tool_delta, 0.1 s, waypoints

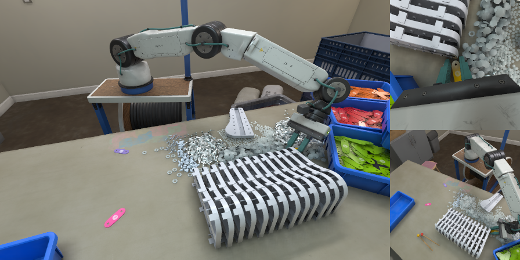R 312 457 465, -47 80 -38, -63 0 78, 22. Camera 481, -2 60 80, 100 3 0

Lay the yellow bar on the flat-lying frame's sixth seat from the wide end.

R507500487500500499478
